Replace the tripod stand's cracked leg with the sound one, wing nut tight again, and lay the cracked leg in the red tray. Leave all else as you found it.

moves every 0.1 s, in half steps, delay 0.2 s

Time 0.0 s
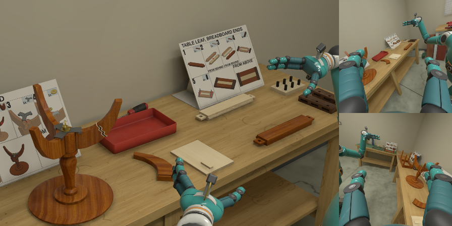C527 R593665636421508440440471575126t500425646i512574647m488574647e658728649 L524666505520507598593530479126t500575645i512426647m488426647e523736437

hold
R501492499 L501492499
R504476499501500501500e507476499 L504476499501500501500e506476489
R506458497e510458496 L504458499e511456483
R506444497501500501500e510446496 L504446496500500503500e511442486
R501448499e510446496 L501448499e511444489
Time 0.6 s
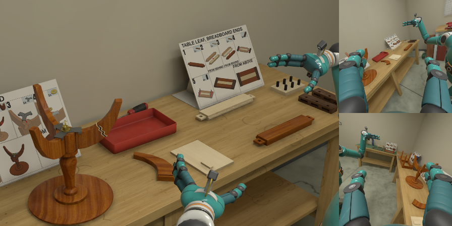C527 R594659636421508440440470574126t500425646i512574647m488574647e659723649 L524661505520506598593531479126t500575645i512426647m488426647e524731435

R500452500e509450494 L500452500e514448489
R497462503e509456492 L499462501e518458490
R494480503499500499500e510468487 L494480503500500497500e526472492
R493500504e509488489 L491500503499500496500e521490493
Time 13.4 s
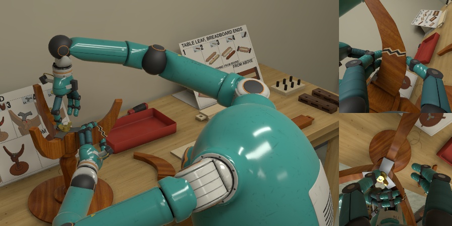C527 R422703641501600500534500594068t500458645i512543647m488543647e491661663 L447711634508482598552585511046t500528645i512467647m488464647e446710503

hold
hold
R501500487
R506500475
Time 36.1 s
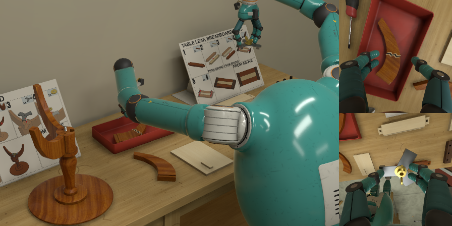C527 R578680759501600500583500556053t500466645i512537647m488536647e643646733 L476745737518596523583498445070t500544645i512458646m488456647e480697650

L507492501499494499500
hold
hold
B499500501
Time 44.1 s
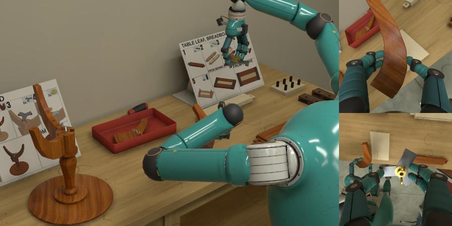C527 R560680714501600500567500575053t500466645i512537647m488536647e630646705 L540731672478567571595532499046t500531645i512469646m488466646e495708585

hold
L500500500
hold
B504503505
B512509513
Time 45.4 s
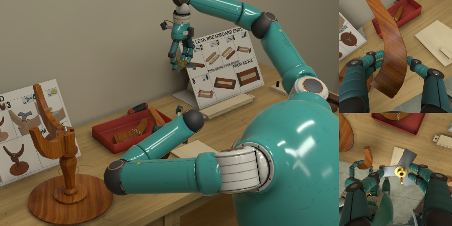C527 R502680700501600500550500587053t500466645i512537647m488536647e573646705 L491730654464566566593533517046t500531645i512469646m488466646e465707560

B534531543
B529526536
B523521529
B516514520
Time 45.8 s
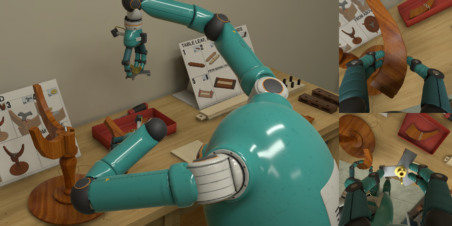C527 R467681684501600500539499592053t500466645i512537647m488536647e536646698 L462730638456566561590533529046t500531645i512469646m488466646e448707541

B508507510
hold
hold
hold
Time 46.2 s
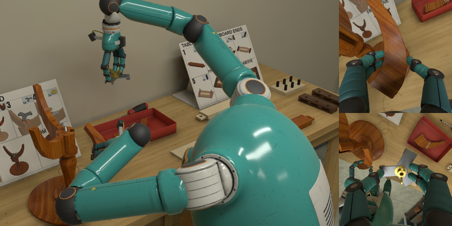C527 R457680678501600500535499594053t500466645i512537647m488536647e526646695 L454730632454566559589533532046t500531645i512469646m488466646e444707535

hold
hold
hold
hold
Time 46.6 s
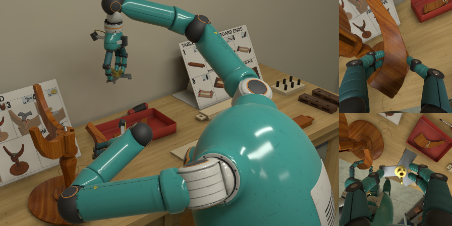C527 R458680678501600500535500594053t500466645i512537647m488536647e527646695 L455730632454566559589533532046t500531645i512469646m488466646e444707535

L494486497500512503500
L487472493500524506500
L487450487504538510500
L494436486507548513500
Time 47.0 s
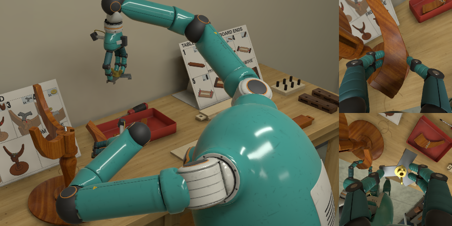C527 R458680679501600500535500594053t500466645i512537647m488536647e526646695 L453727632457565563590535525046t500531645i512469646m488466646e443705531

L500424483513550516500
L506420483520550517500
L509420486525546520500
L509422489531542523500
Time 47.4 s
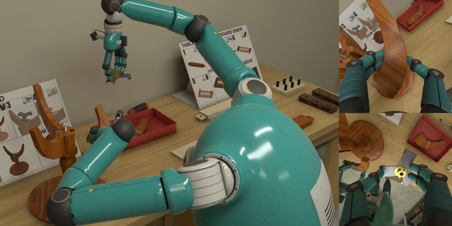C527 R458680679501600500535500594053t500466645i512537647m488536647e526646695 L454712629476555580589545496046t500531645i512469646m488466646e441695513

L504430493534538523500
L500436497538536524500
L493446504542530526500
L484458510545524526500
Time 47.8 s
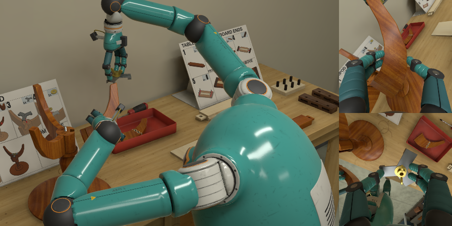C527 R458680678501600500535500594053t500466645i512537647m488536647e526646695 L455696627494531595576563485046t500531645i512469646m488466646e444692500

L477476517545520526500
L470488521547516524500
L469502522539510520500
L473510521531506514500
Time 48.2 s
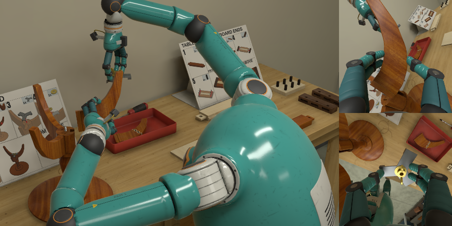C527 R458680678501600500535500594053t500466645i512537647m488536647e526646695 L451689631506498600561579498046t500531645i512469646m488466646e445698498

L484508513520502509500
L493506504510500504500
hold
L500500500
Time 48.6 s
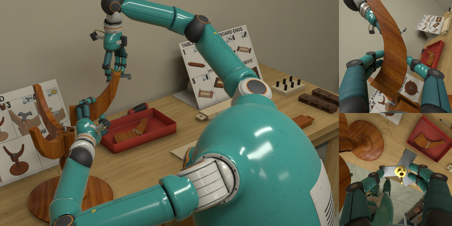C527 R458680679501600500535500594053t500466645i512537647m488536647e526646695 L447690634510483598555583509046t500531645i512469646m488466646e446704501

hold
hold
L500508497503500500500
L499514496504500499500
L499512496
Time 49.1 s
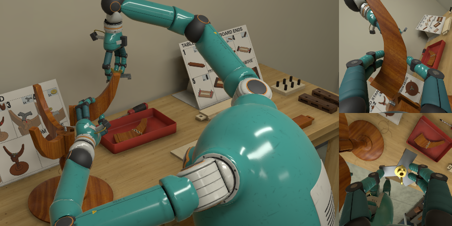C527 R458680679501600500535500594053t500466645i512537647m488536647e526646695 L447691633510482598555583510046t500531645i512469646m488466646e446706501

Li500526492
L500498500501502501500
L500498500
L500500500500500500500
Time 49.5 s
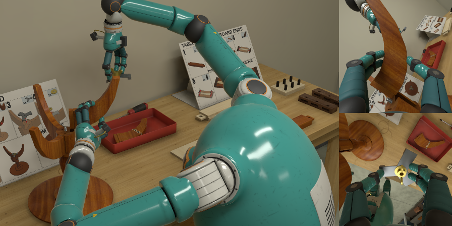C527 R458680678501600500535500594053t500466645i512537647m488536647e526646695 L446692633510480598555583511046t500531645i512470646m488466646e446707501

hold
hold
L500500500
L499504501499500499500
L497508503497498497500
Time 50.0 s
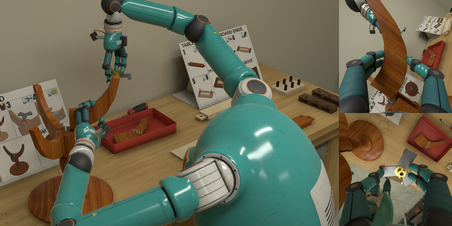C527 R458680678501600500535500594053t500466645i512537647m488536647e526646695 L446692633510480598555583511046t500531645i512470646m488466646e446707501

L497510503
L500508500
L500506500
L500508500
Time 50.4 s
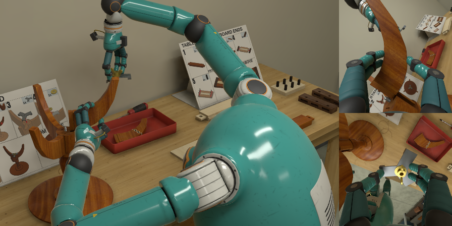C527 R458680679501600500535500594053t500466645i512537647m488536647e526646695 L446694633509481598556582511046t500531645i512470646m488466646e447708501

L500510500
L500512500
L499498501
hold
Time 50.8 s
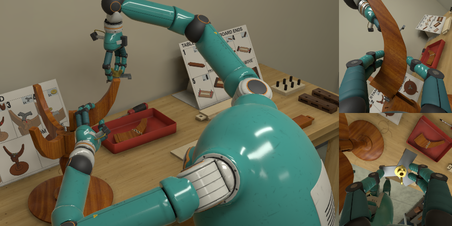C527 R458680678501600500535500594053t500466645i512537647m488536647e526646695 L446695633509481598555583511046t500530645i512469646m488466647e447708501

hold
hold
hold
hold
L499492499
